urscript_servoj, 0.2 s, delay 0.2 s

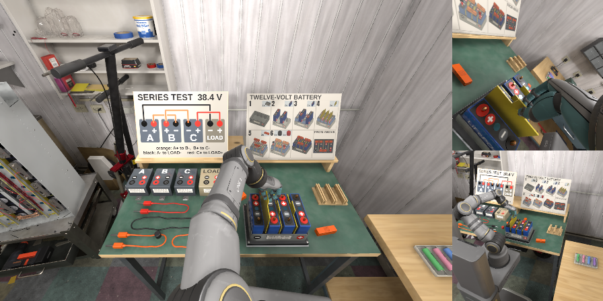R joints -102 46 -95 112 10 69 82, 395 77 182, -1 -1 -100, 21 -98 0, 0, tips 13 33 105, 18 46 105, 3 44 105. Torso joints 568. Base. Camera 23 170 689, 76 9 -65, 12 -99 0
servoj([-1.7889, 0.8086, -1.6500, 1.9579, 0.1690, 1.2103, 1.4247])
rq_move(255)
set_thumb([0.013, 0.033, 0.105])
set_index([0.018, 0.046, 0.105])
set_middle([0.003, 0.044, 0.105])
set_torso([0.568])
set_base([0.000, 0.000, 0.0000])

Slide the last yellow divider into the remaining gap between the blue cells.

servoj([-1.7861, 0.8159, -1.6333, 1.9752, 0.1793, 1.1890, 1.4325])
set_thumb([0.012, 0.040, 0.103])
set_index([0.018, 0.042, 0.103])
set_middle([0.004, 0.039, 0.103])
